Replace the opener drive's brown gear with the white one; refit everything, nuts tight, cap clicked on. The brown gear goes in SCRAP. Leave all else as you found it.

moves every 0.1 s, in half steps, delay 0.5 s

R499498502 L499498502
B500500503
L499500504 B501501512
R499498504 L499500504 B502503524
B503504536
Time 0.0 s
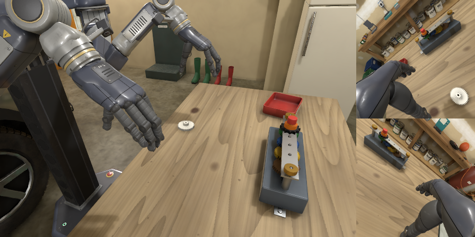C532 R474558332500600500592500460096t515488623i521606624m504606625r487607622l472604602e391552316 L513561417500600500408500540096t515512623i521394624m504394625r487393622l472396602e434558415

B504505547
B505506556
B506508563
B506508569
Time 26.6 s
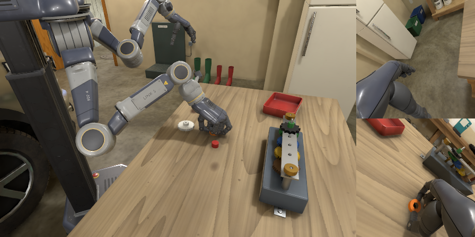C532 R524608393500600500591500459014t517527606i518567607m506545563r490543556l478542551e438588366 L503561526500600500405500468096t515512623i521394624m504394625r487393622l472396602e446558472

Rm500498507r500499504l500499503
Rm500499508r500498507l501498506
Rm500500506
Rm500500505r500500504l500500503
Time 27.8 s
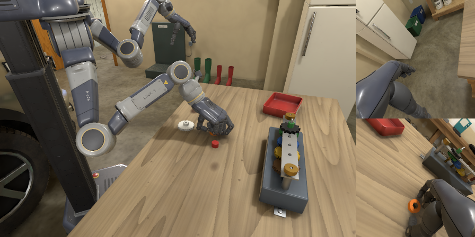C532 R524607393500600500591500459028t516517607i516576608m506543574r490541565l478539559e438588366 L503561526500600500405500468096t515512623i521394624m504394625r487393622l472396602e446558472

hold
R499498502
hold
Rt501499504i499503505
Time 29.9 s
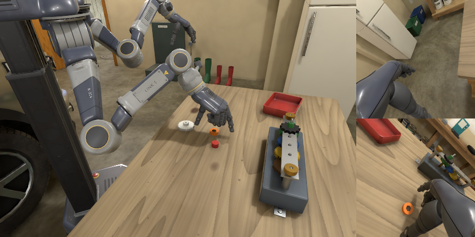C532 R524598393500600500591500459072t515488623i515605624m506543574r490541566l479539559e443585364 L503561526500600500405500468096t515512623i521394624m504394625r487393622l472396602e446558472

R574454448500486497500t500509499i500496500
R578462444500486497500t500504500i500495500
R578466444500486497500t500505500i500496500e529452491
R577468442500486497500t500501500i500498500e532448494
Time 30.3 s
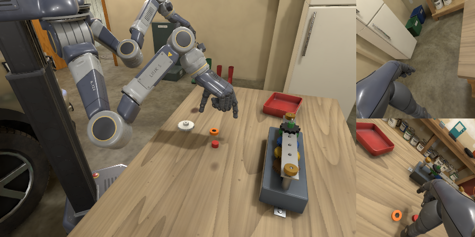C532 R528583390500600500592500460060t515495625i515596625m506543574r490541566l479539559e453575359 L503561527500600500405500468096t515512623i521394624m504394625r487393622l472396602e447558472

R577468442498486496500t500507500i500495500m500500499r500500499
R577480442497486497500t500499500i500499500m500500501r500499500
R570496450498486499500t500505500i500493500m500500499r500500499
R544526467500492497500t500499500i500502500m500500501r500500501
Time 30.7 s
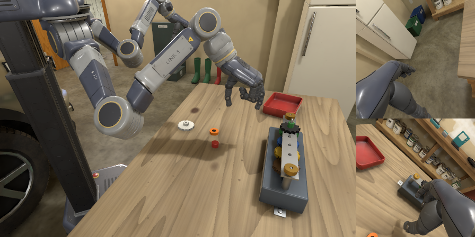C532 R544572379500600500595500470041t515508624i515585625m506543574r490541566l479539559e461565356 L503561526500600500405500468096t515512623i521394624m504394625r487393622l472396602e447558472

R517552486t500501500i500502500
R501560496t500499500
R496552499
R496538502e492516501
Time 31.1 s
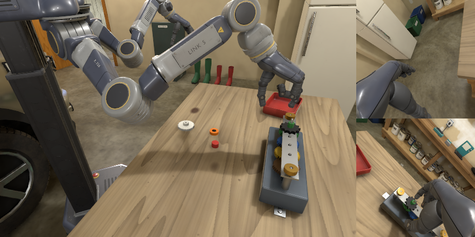C532 R562566366501600500598499481034t515513625i515580625m506543574r490541566l479539559e469553356 L503561526500600500405500468096t515512623i521394624m504394625r487393622l472396602e447558472

R497522500
R497508500
hold
hold
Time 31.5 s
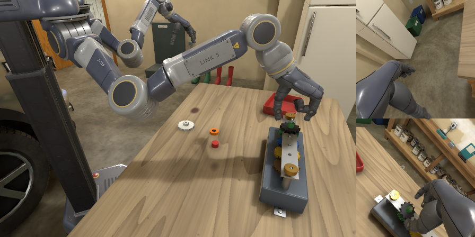C532 R568575362501600500599499484035t515513625i515581625m506543575r490540566l479539559e470555358 L503561526500600500405500468096t515512623i521394624m504394625r487393622l472396602e447558472

Rt500504500i500496500
Rt500505500i500495500
Rt500505500i500495500
Rt500504500i500495500
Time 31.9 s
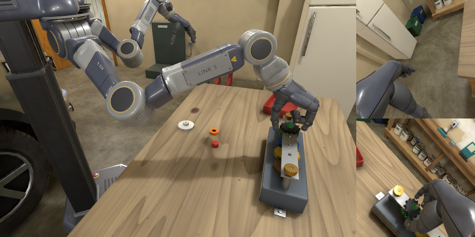C532 R568581362502600500599498484035t515512625i515581625m506543575r490540567l479539559e468558358 L503561526500600500405500468096t515512623i521394624m504394625r487393622l472396602e446558472

Rt500504500i500495500
Rt500504500i500495500
Rt500502499i500497499r500500499
Rt501508499i501492499m500500498r500500498l500500499
Rt501513497i502487497m500500497r500500497l501500497
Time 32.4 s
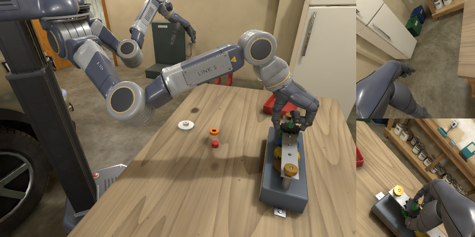C532 R568581362502600500599498484028t515517625i515576625m506543575r490540567l479539559e468558358 L503561526500600500405500468096t515512623i521394624m504394625r487393622l472396602e446558472

Rt501514497i502486497m500500497r500500497
Rt500515497i501485497m500500497r500500497
Rm500500497r500500497l500500498
Rm500500497r500500497l500500498
Rt501515497m500500497r500500497l500501498
hold
Rm500500497r500501497l500501498
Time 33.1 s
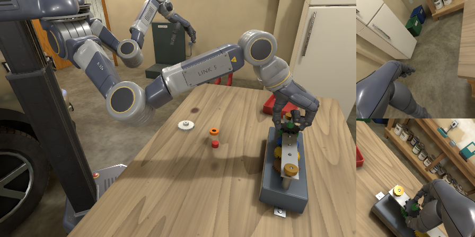C532 R568581362502600500599498484025t515519624i516573625m506543572r490540563l479539556e468558358 L503561526500600500405500468096t515512623i521394624m504394625r487393622l472396602e446558472

hold
Rm500500497l500501498
Rt501514498r499501498
hold
Rm500501498l500501499
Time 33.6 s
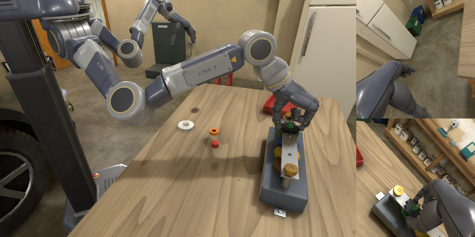C532 R568581362502600500599498484024t515519624i515573625m506544568r490540560l479540554e468558358 L503561526500600500405500468096t515512623i521394624m504394625r487393622l472396602e446558472

hold
Rm500501499r500501499
R497490503
R497478503
R496468502
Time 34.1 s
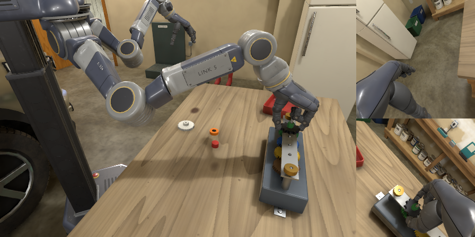C532 R568581362502600500599498484024t515519624i515573625m506544564r490542557l478541552e468558358 L503561526500600500405500468096t515512623i521394624m504394625r487393622l472396602e446558472

R496464502
R497460503
R496458502
R488458508
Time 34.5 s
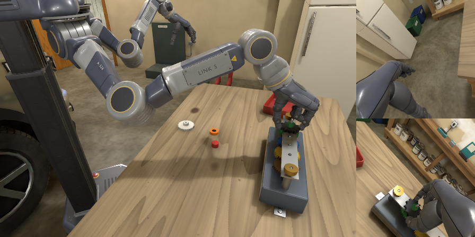C532 R568580362502600500599498484025t515519624i515573625m506545563r490542556l478542551e468558358 L503561526500600500405500468096t515512623i521394624m504394625r487393622l472396602e446558472

R474456517500504500500
R454474532500508500500
R434504546500510500500e471532488
R423530555499512502500e463546491
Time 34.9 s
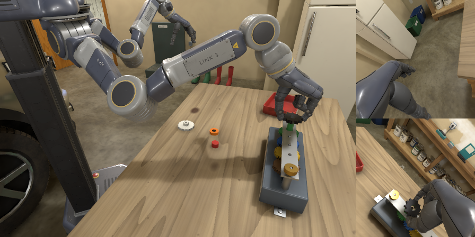C532 R568572362502600500599498484025t515519624i515573625m506545563r490543556l478542551e470554358 L503561526500600500405500468096t515512623i521394624m504394625r487393622l472396602e446558472

R420538558499514502500e463552500
R420538558502514501500e465552507
R422538556502514501500e465552510
R420538555500514500500e468548512
